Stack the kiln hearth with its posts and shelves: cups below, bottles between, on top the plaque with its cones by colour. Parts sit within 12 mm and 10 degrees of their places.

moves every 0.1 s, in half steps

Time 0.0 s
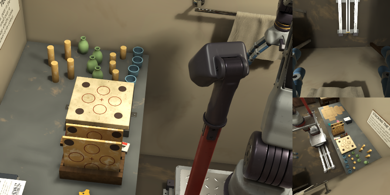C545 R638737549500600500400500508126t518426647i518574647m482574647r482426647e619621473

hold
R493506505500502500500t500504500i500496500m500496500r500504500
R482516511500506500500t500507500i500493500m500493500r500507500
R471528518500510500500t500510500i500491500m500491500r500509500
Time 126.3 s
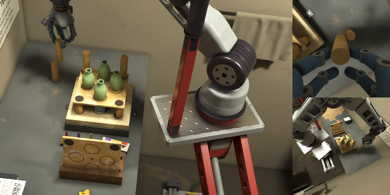C545 R449762587499600500422499562024t519479647i518519647m482514645r482487645e518646549

R552470397t500505498i500493498m500500501r500501500
R550470395t500507498i500491497m500497499r500504499
R552472395t500508497i500489496m500495498r500505498
R552472395t500507498
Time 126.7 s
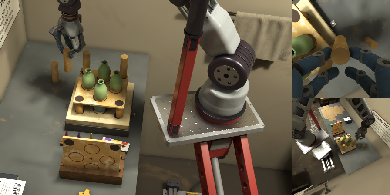C545 R460756565499600500422499562023t519479646i518519647m482512645r482489645e526632537

R552474395t500506498i500491497m500499500r500500499
R550482395m500501500r500499500
R547500404t500505499i500492498m500502501r500498501
R540518419
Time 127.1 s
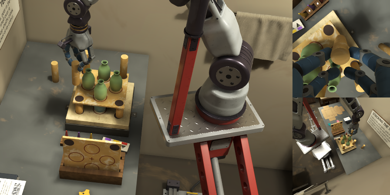C545 R469753547499600500422499562023t519479646i518519647m482512644r482489644e534623526

R527534448t500506498i500491497
R513538473t500505498i500492497r500499500
R504528491t500504498i500494498m500502500r500498500
Rt500503499i500495499m500503501r500497501
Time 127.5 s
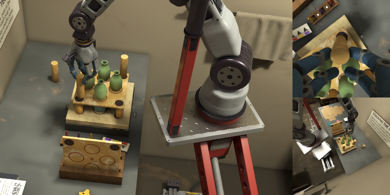C545 R474760537500600500422500562024t519479647i518519647m482513645r482488644e532624523

Rt500506498i500493498m500501500r500499500
Rt500509497i500488496m500495498r500505498
R498500500t500511497i500485495m500491497r500509497
R496506501i500485494
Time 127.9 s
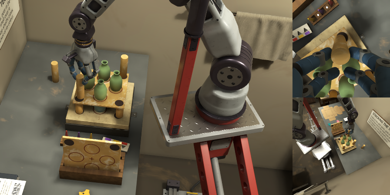C545 R474760537500600500422500562023t519480646i518519647m482510644r482491643e532624523

R494512501i500485495m500497499r500503499
R494514501t500507498i500489496m500502501r500498501
R496514501t500505499i500492498m500503501r500497501
Rt500502499i500497499m500501500r500499500
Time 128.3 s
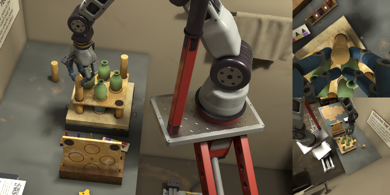C545 R473763537500600500422500562023t519479647i518519647m482509644r482492643e530626524

Rt500500499i500501500m500499500r500501500
hold
Rt500499500m500500499r500500499
Ri500501499
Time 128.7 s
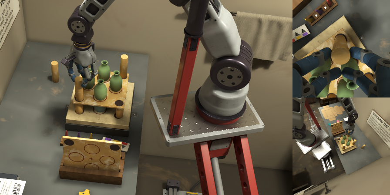C545 R473763537500600500422500562026t519478646i518520647m482508643r482493643e529626524

Rt500497500i500503500m500504500r500496500
Rt500493500i500507500m500511502r500489502
Rt500495500i500505500m500514503r500486503
Rm500512503r500487503
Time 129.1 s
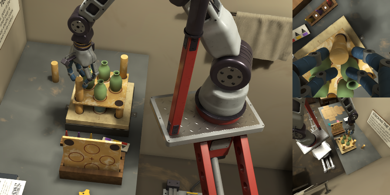C545 R473763537500600500422500562037t519472647i518525647m482517644r482483644e529626524

R500496500t500501500m500508502
R500480500t500502500r500495501
R498460502r500497501
R494442511
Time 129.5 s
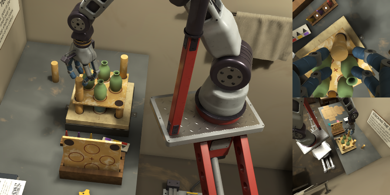C545 R473759537500600500422500562036t519474647i518526647m482525646r482475646e532624523

R487440527t500499500i500501500m500502501r500498501
R473456550t500499500m500502500
R460480572r500499500
R453506586
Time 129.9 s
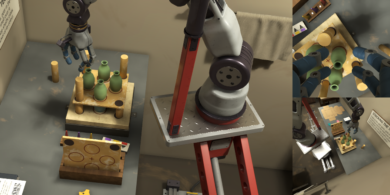C545 R468750547500600500422500562038t519473647i518527647m482527647r482473647e534623527

R450522593
R448534595
R450536595
R450538593
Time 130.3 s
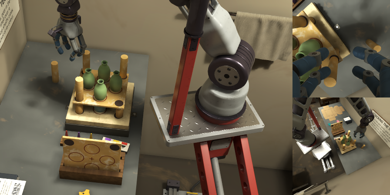C545 R457756566500600499422501562038t519473647i518527647m482527646r482473647e525633537

R450540591
R451546588
R454554584
R459568575
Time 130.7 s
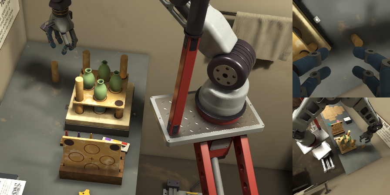C545 R448765584500600499422501562038t519473647i518527647m482527646r482473647e516648548

R466580561
R475590543
R485588529
R492572514
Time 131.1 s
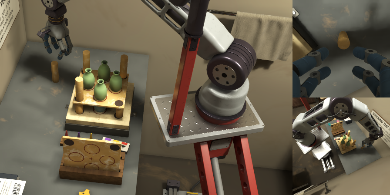C545 R442782594500600499422501562038t519473647i518527647m482527646r482473647e508664556

R497546505
R498522500
hold
hold
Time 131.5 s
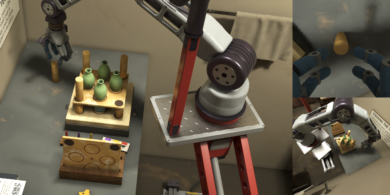C545 R442789594500600500422500562038t519473647i518527647m482527646r482473647e507669557

hold
R500514498502500500500
R498530498t500502500i500497499m500499500r500502500
R498540498t500505500i500494499m500495500r500505500
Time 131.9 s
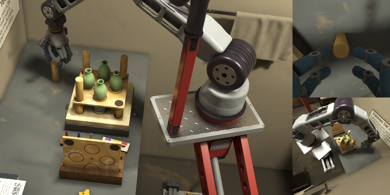C545 R441792594500600500422500562035t519474647i518526647m482526646r482474647e506670557

R500536500t500505500i500494500r500505500
R502524500t500505500m500495500r500505500
Rt500504500i500496500m500496500r500505500
R500500500t500503499i500496499m500497499r500504499
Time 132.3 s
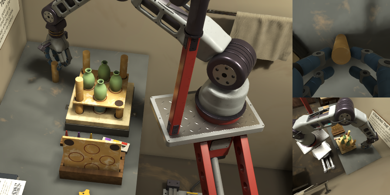C545 R442796594500600500422500562025t519480647i518521647m482521646r482480647e505673558

Rt500508497i500488496m500489497r500511496
R500496500t500513495i500480492m500482493r500518493
R500482500t500516494i500477490m500481492r500519492
R500460500t500517494i500477491
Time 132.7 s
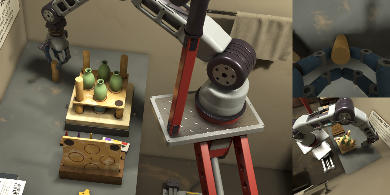C545 R442795594500600500422500562022t519481646i518519646m482507641r482494641e505673558

R500428500t500514495i500480493m500495499r500505498
R500402500t500511496i500484495m500499500r500501500
R498386500t500509497i500487496m500502501r500498501
R498382500t500506498i500490497m500504502r500495502
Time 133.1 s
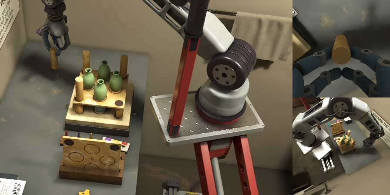C545 R441775594500600501422499562023t519481646i518520647m482508642r482493642e509661555

R500380500t500505499i500492498m500506503r500494503
R502380498t500504499i500494499m500507503r500494503
R505382495t500504499i500495499m500506502r500495502
R512386488t500503499i500496499m500504501r500496501
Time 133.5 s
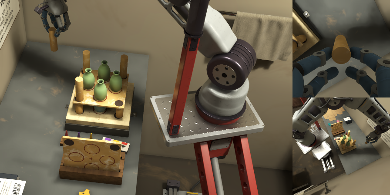C545 R442750593500600501422499562024t519480647i518520647m482515645r482486645e516649551

R530396474m500503501r500496501
R549410456i500496499
R568436441t500502499m500502500
R581462430t500503499i500495498m500501500
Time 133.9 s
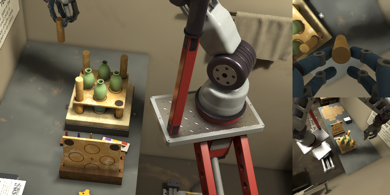C545 R453734584500600501422499562025t519480647i518521647m482518646r482483646e527634544

R588484425t500504499i500494498m500499499r500501499
R588494423t500507498i500491497m500495498r500505498
R588498423t500508498i500489497m500493498r500507498
R590498425t500508497i500489496r500506498
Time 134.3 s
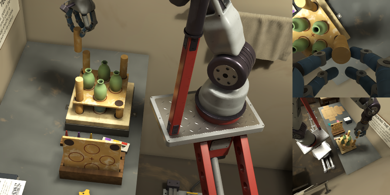C545 R469733570500600501422499562023t519481647i518520647m482514644r482487645e541621534

R589498423t500507498i500490497m500498500r500502500
R589498423t500505499i500492498m500502501r500498501
R589498423t500504499i500494498m500504501r500496501
R588500425t500503498i500495498m500505501r500495501
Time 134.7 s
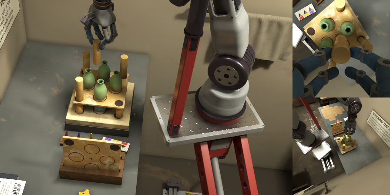C545 R489733552500600501422499562024t519480647i518520647m482514645r482487645e556612524

R586510425t500503499i500496499m500504501r500496501
R584524426m500503501r500497501
R576550435t500505499i500493498m500499500r500501500
R562574448t500507497i500489496m500495498r500505498
